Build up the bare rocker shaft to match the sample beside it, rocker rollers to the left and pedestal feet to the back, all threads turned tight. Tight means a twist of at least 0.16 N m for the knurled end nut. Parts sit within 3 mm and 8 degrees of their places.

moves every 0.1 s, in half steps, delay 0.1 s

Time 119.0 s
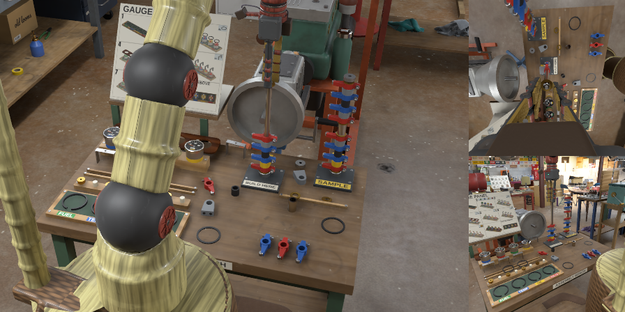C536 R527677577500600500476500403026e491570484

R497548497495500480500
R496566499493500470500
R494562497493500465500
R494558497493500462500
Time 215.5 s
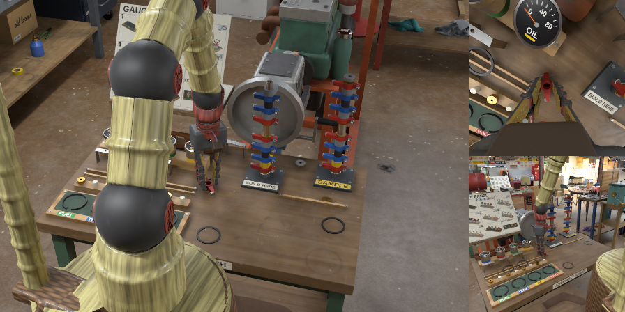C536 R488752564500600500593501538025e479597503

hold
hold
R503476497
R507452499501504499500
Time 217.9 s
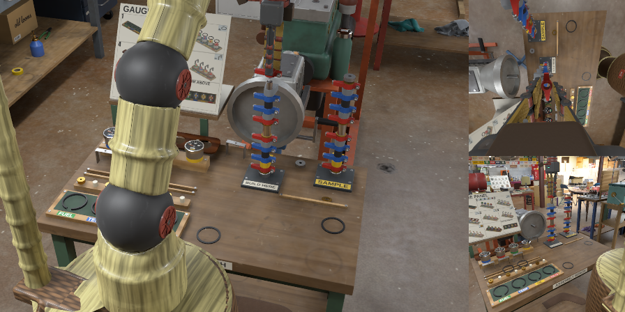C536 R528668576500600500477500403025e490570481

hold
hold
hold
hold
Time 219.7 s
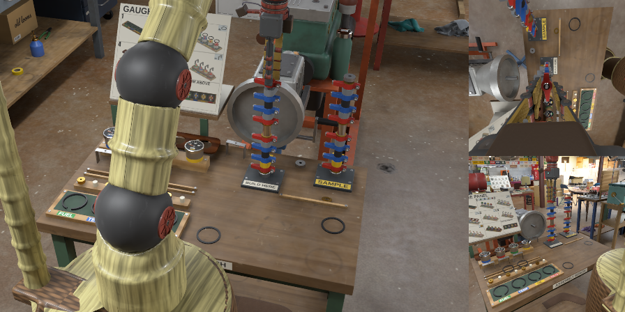C536 R528677577500600500477500403025e491573484

hold
hold
R501498496500502500516
hold
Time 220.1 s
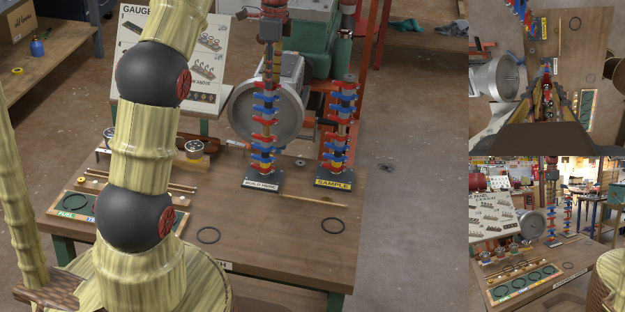C536 R528678577500600500477500403025e491573484

R501498496500500500500
hold
hold
hold
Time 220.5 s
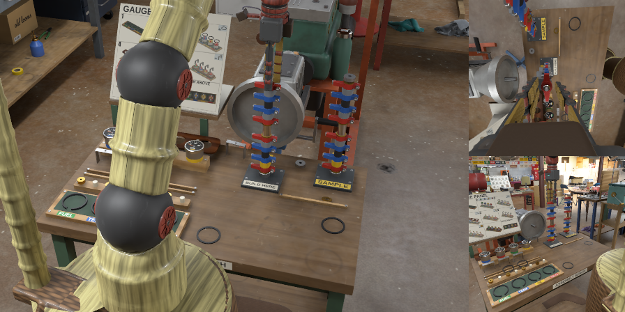C536 R528678577500600500477500403041e491573484

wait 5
R500496497
R501494496
hold
hold
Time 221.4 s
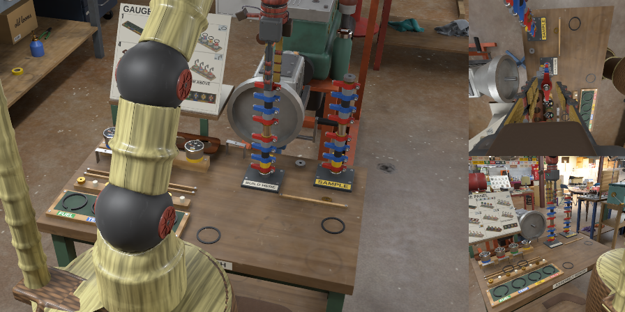C536 R528678577500600500477500403041e491573484

R500496497
hold
R501494496
R510482493
R524468490
R535464488
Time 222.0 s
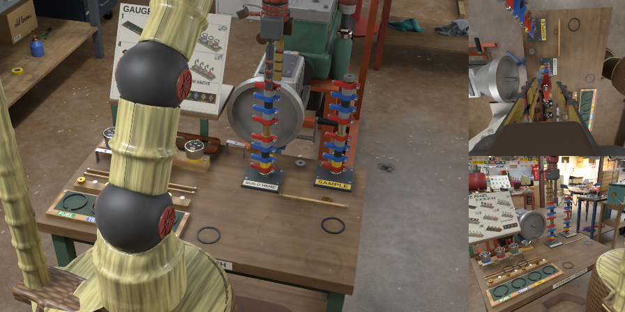C536 R530675576500600500477500403041e491572483

R544476485
R554514478500496500500
R562552475500488500500
R567588471500472500500
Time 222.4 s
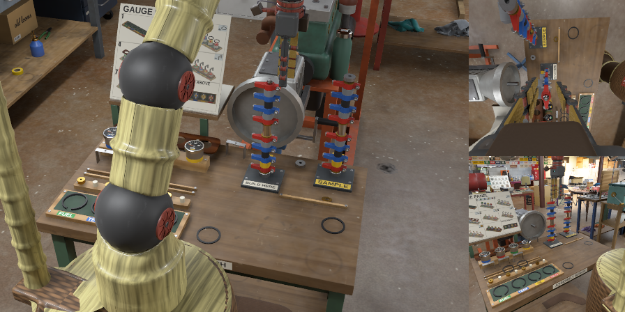C536 R540677572500600500480500402041e496573482

R565602470500454500500
R557610467501436499500
R550610465501426499500
R544608462500422497500
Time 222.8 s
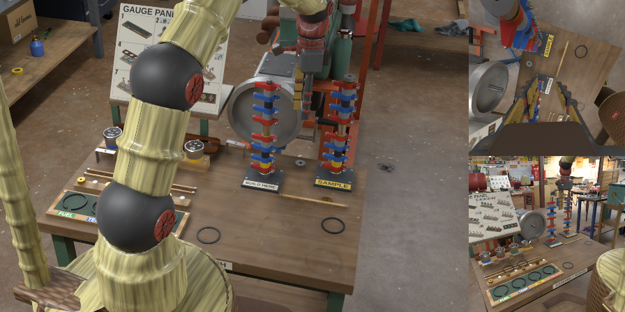C536 R552700566499600500521500402041e505581486

R541610462500420497500
R541612462501420499500
R540610464501422499500
R543608464501432499500
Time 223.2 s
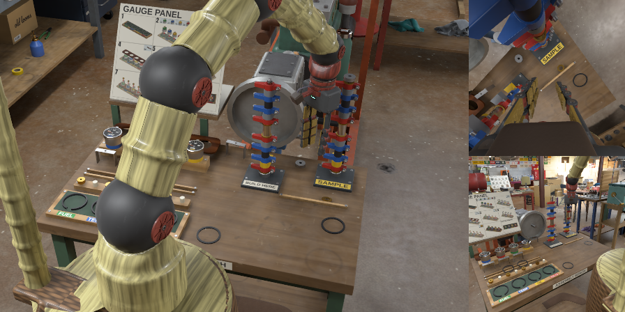C536 R561724559499600500570501429041e513591489

R541602468500444497500
R537590472500464497500
R529572478501478499500
R519552482
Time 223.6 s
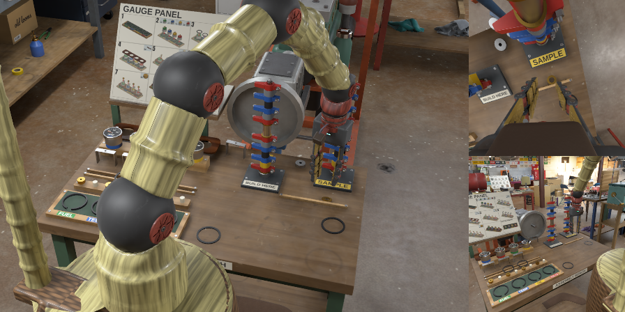C536 R569743553499600500588501452041e522602492

R513534490
R507514496500500497500
hold
hold
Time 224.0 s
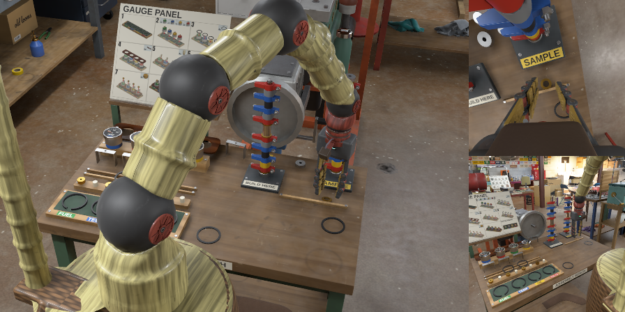C536 R571748552500600500589500454041e524605492

R496496499500500500500
hold
R499498499500500500496
R499500499
R497504500
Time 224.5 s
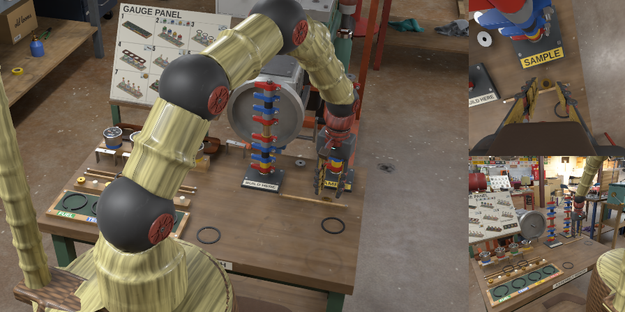C536 R571749552500600500589500454041e524606492

R496508501
R496510501
R496508499
R497508497
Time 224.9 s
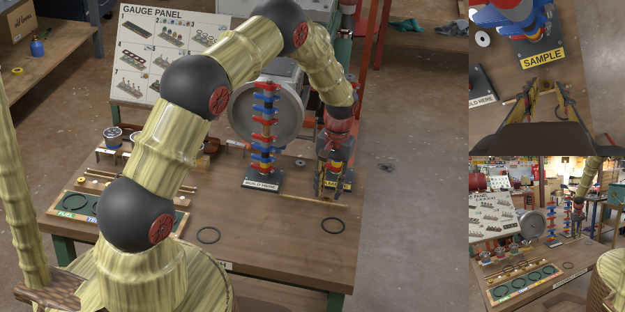C536 R571751552500600500589500454037e524607493

R499508499
R499508499
R499508499
R499496499
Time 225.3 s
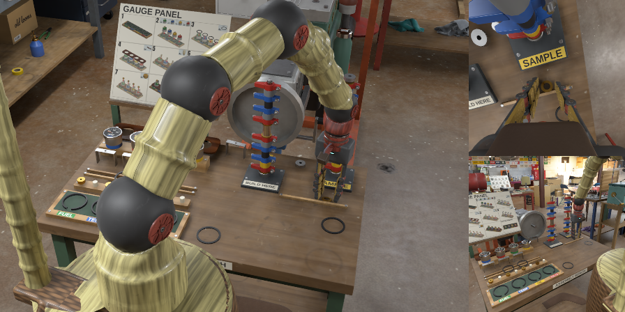C536 R571753552500600500589500454037e524608494

hold
hold
hold
hold
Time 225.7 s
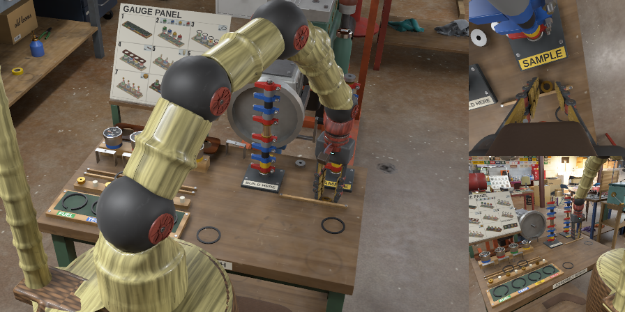C536 R571753552500600500589500454037e524608494

hold
hold
R500498500
R500500500
R499502501
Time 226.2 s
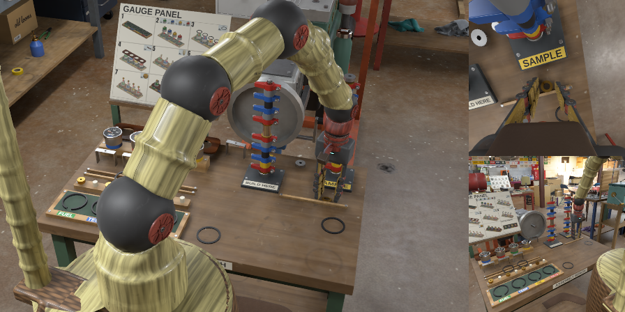C536 R571753552500600500589500454037e524608494

R497504500
R499504499
R499504499
R499502499
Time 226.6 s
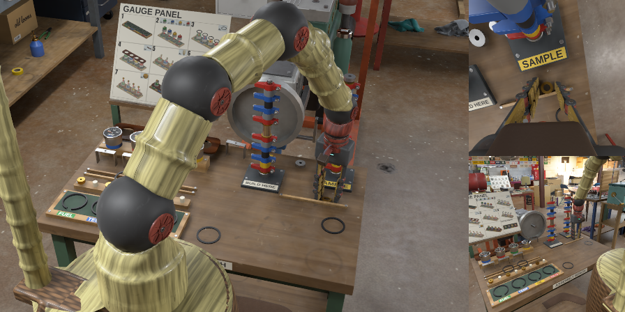C536 R571754552500600500589500454037e525610494

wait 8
R499496499500500500480
hold
hold
hold
hold
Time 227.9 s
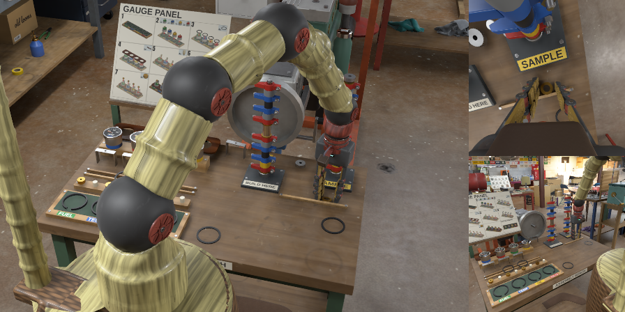C536 R571755552500600500589500454035e525610494

hold
hold
hold
hold
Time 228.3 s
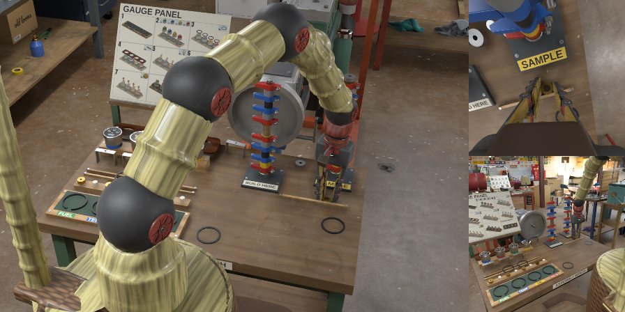C536 R571755552500600500589500454027e525610494

hold
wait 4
R494496500
hold
hold
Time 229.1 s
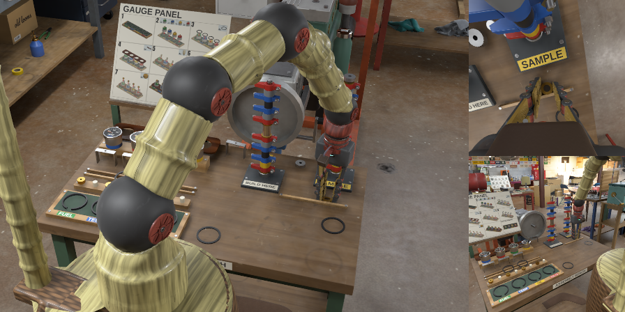C536 R571755553500600500589500454026e525610494

hold
R499478499
R499454499
R497424500500506500500
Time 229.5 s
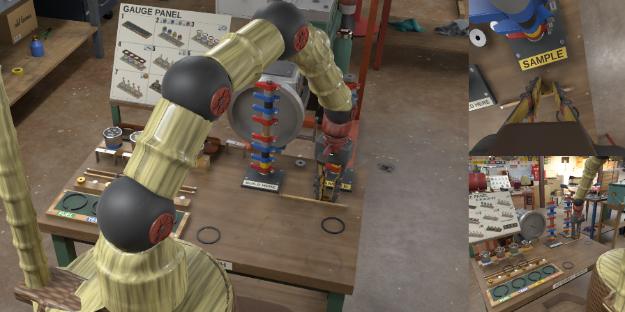C536 R571751553500600500589500454026e524607493

R491402503500512500500
R481384513503524497500
R470376521507538496500
R457376528511554492500
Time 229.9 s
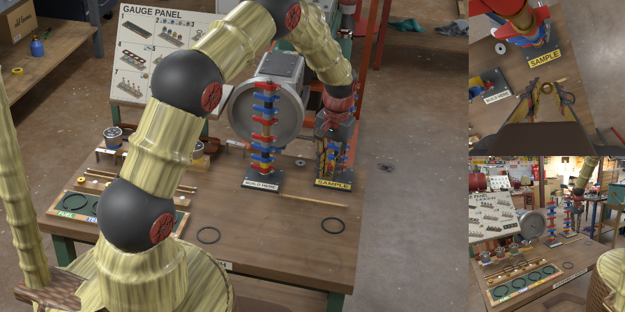C536 R568729555502600503580500439026e516593487

R452380533513564487500
R447384535513568485500
R447386535511568483500
R449384533507568482500
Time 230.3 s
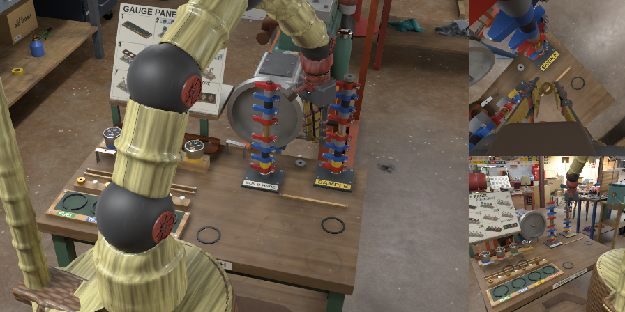C536 R558705562516598508544500410026e502578481

R450382532504570482500
R449382531503568486500
R445386529502564490500
R436402526501552496500
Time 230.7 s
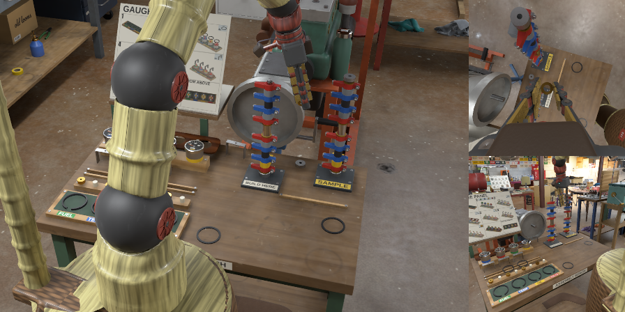C536 R547682569529596500498500400026e490572480

R430420526500540500500
R428448523499524501500
R430474521499514501500
R446496514
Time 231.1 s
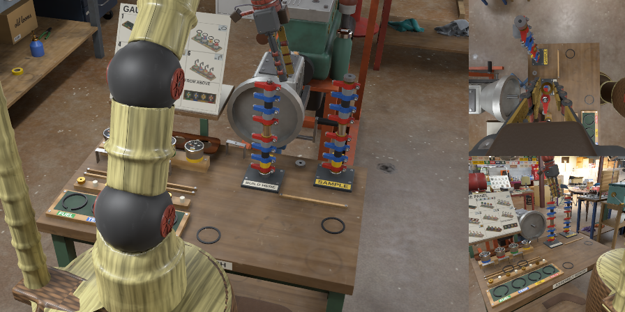C536 R532670575529595493477500403026e484571482

R465502510
R484502504
hold
R501498496
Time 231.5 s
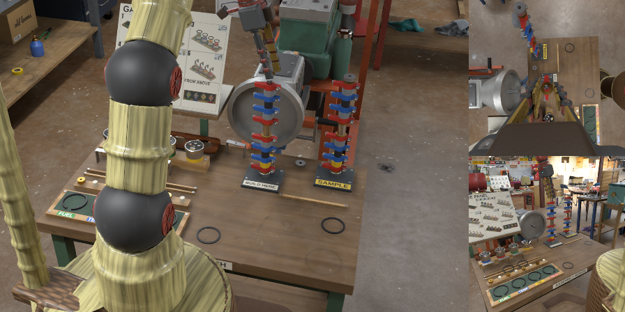C536 R527671577529596493477500403026e482571484

R501498496
hold
hold
hold
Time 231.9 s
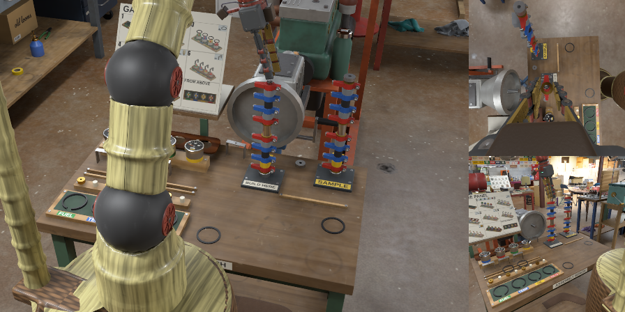C536 R527671577529596493477500403026e482571484

R504498496
hold
hold
hold
hold
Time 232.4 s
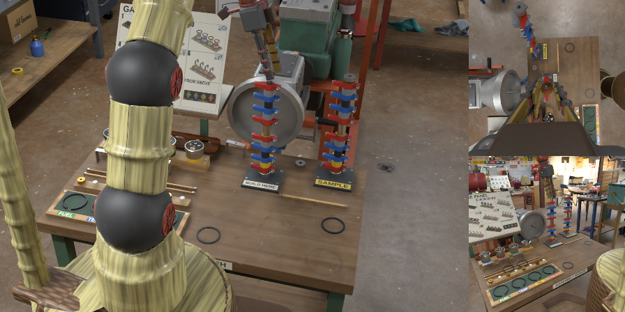C536 R527671576529596493477500403026e482571484

R500500497
R501506499
R503508497
R503508497
R503506497
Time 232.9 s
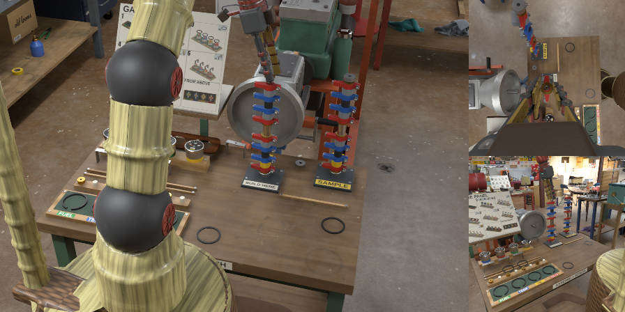C536 R528673577529596493477500403026e482572484

R500508497
R500508497
R500508497
R501506496
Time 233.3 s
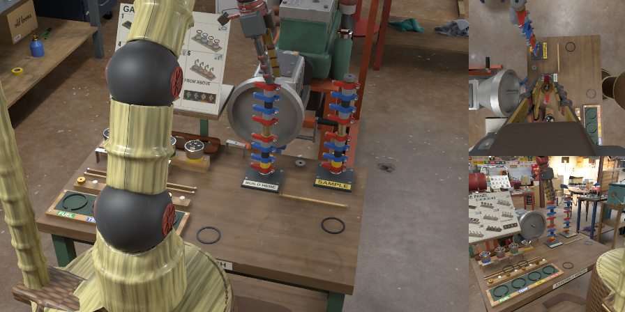C536 R527675577529596493477500403026e482573485

R501504496
R501504496
R501504496
R501496496
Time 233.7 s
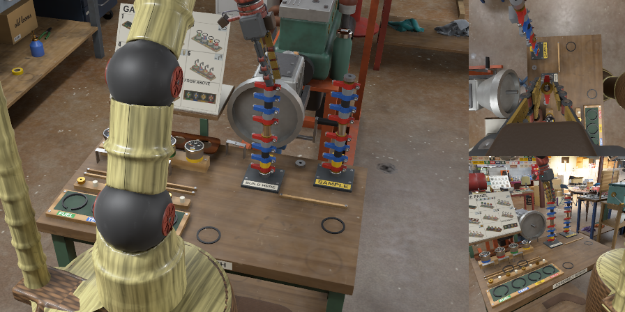C536 R528677577529596494477500403026e483573485

hold
hold
hold
hold
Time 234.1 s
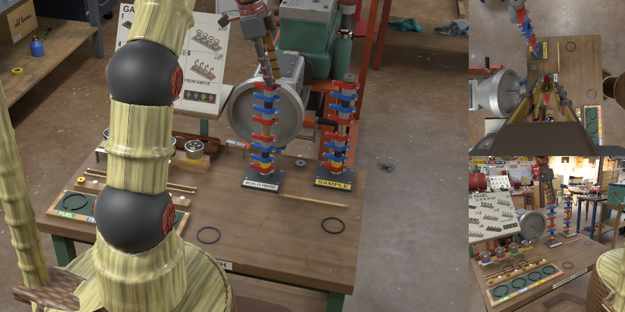C536 R528676577529596493477500403026e483573485

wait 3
R501498499
hold
R501500499
R500500497
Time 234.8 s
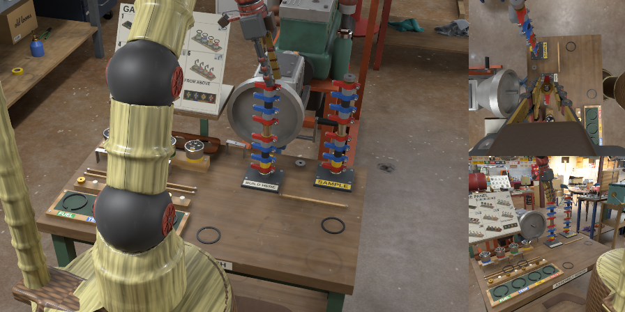C536 R528676577529596493477500403026e483573485

R501502496
hold
hold
R500496497500500500518
